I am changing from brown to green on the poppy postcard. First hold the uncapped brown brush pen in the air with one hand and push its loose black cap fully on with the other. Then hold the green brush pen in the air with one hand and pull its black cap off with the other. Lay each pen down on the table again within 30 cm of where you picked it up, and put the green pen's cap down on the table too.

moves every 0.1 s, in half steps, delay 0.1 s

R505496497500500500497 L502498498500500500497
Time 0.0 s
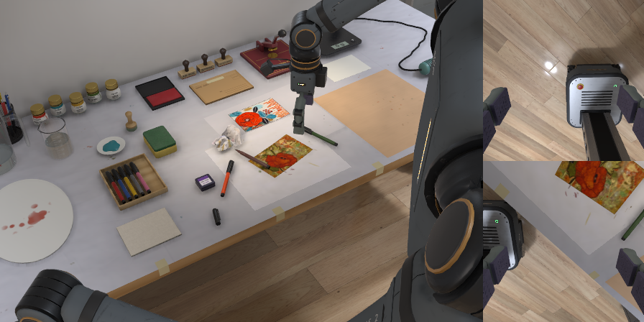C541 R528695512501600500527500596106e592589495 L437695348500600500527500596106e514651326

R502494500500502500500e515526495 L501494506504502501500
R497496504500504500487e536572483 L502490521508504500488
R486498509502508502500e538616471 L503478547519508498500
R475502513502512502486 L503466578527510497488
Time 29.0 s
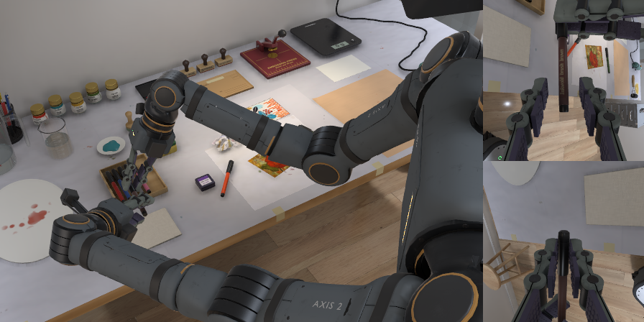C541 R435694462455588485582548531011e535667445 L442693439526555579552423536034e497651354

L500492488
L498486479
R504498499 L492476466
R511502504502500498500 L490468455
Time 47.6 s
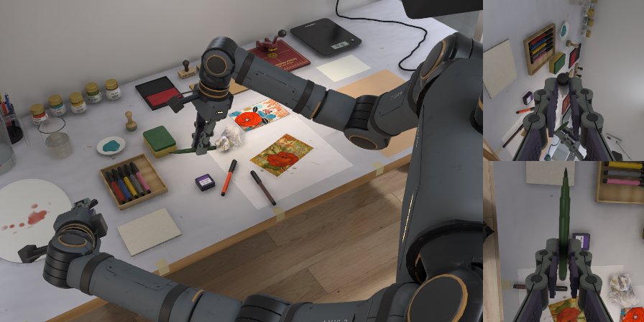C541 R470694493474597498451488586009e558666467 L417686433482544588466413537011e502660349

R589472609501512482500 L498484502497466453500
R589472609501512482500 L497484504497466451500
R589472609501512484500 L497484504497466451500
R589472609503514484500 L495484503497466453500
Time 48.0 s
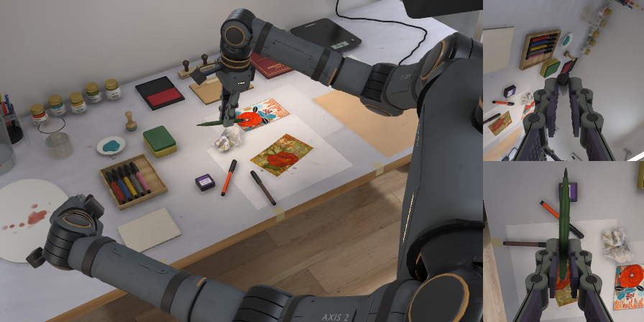C541 R485690512484599500456493590009e567656480 L417683434479552583436428528011e503659351

R589470609503512484500 L498486502498470459500
R584472602503512484500
R562478571502508488500
hold
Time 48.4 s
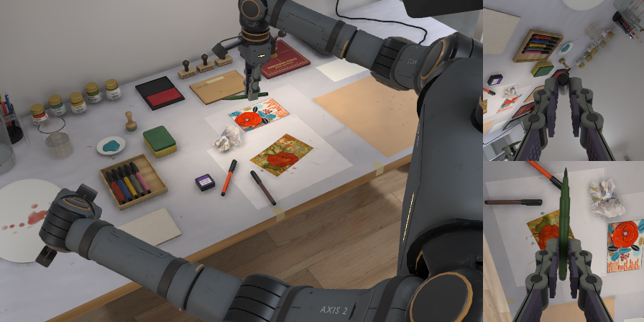C541 R500685530493600501462496592009e572645487 L416681435478557579419444518011e501656353

hold
L501498496500500498500
hold
hold
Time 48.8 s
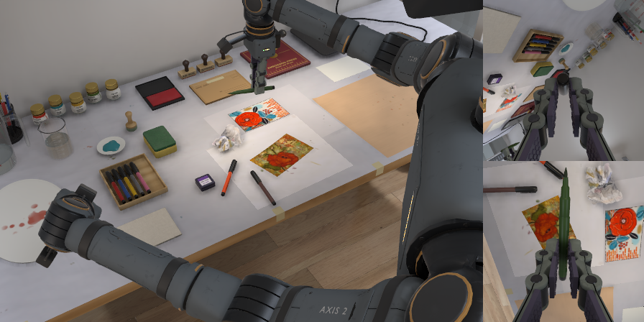C541 R502684533495600502463496593009e573643488 L416682435478558579418445518011e501656353

hold
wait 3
R501496494
hold
hold
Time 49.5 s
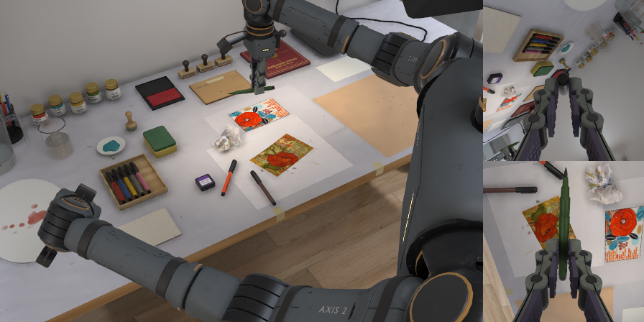C541 R502684533495600502463496593009e573643488 L416682435478558579418445518011e501656353

hold
R509496504 L499498494498496498500
R518494514500502498500 L496498491500492492500
R530490532501504496500 L492496488499488484500
R540486546502506492500 L490496488499482475500
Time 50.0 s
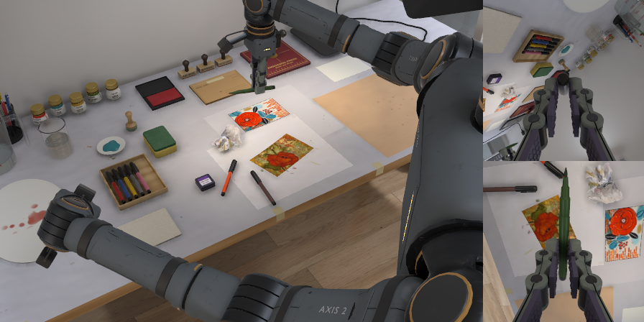C541 R503684534495600502463496593009e573643489 L415682435478558578417447516011e501656353

R548484556502508490500 L491494492498480469500
R552482559502508490500 L494492497497478465500
R555482562502508490500 L498488502497476465500
R555482562502506490500 L501486504499476465500
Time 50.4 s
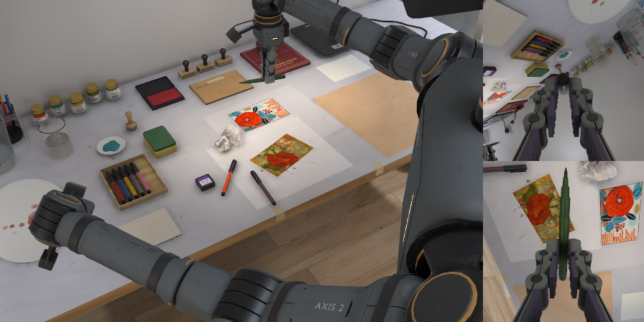C541 R510682543500600502467498594009e572640490 L414681434480563575408462507011e498652353

R555482562502506490500 L505486507499476465500
R555482562502506490500 L505484507499476465500
R553482561504508491500 L507484507497476465500
R550484557504508491500 L507484505498478469500
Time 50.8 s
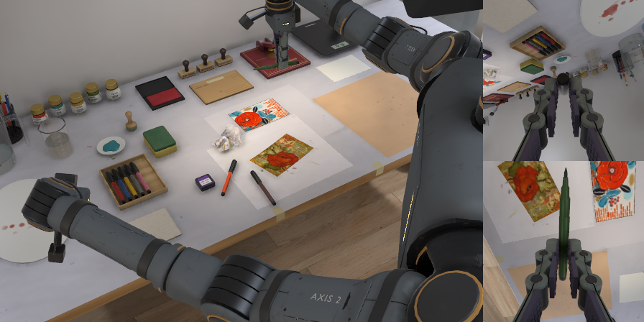C541 R519680554505600502470500596009e568636491 L413679435483568572402482494011e495647355

R540486545504506491500 L507486505499482475500
R529488528 L506488503499486484500
R516492513 L506492499498492489500
L505494497
